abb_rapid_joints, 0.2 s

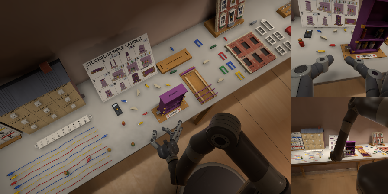R joints 0 60 29 126 77 -101 100, 618 85 99, 83 -37 -42, -39 -92 6, 28, tips 0 -27 176, 30 123 159, 0 25 178, -30 123 159. Torso joints 843. Base. Camera 464 342 1300, 28 -26 -92, -68 -74 0
MoveAbsJ [-0.5,59.8,29.2,125.8,77.0,-101.1,100.2], vmax, fine, tool0;
g_MoveTo 28.3;
Set_thumb [0.0,-26.9,175.6];
Set_index [30.3,122.9,158.6];
Set_middle [0.0,24.7,177.8];
Set_ring [-30.3,122.8,158.8];
Set_torso [842.7];
Set_base [0.0,0.0,0.0];

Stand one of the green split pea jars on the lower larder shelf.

MoveAbsJ [-5.1,61.5,31.9,122.5,79.8,-101.3,98.0], vmax, fine, tool0;
g_MoveTo 28.6;
Set_thumb [0.0,-27.0,175.5];
Set_index [30.3,124.0,157.6];
Set_middle [0.0,24.9,177.7];
Set_ring [-30.3,125.2,156.4];
Set_base [-0.3,0.0,0.0];
